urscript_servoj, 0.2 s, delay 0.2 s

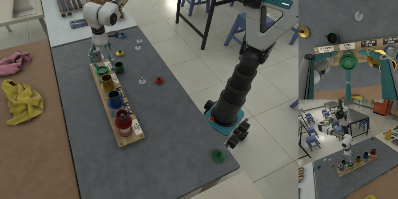R joints 106 66 -118 83 97 -77 -14, 571 -555 135, 0 0 -100, 87 49 0, 80, tips 0 -46 199, 40 23 199, -41 24 199. Torso joints 402. Base. Camera 998 184 860, -44 -44 -78, -69 73 -2
servoj([1.8512, 1.1519, -2.0545, 1.4502, 1.7002, -1.3420, -0.2520])
rq_move(138)
set_thumb([0.000, -0.046, 0.199])
set_index([0.040, 0.023, 0.199])
set_middle([-0.041, 0.024, 0.199])
set_torso([0.402])
set_base([0.000, 0.000, 0.0000])

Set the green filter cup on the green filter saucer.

servoj([1.9177, 1.3777, -2.1158, 1.7068, 1.6000, -1.3455, 0.0975])
rq_move(137)
set_index([0.041, 0.024, 0.199])
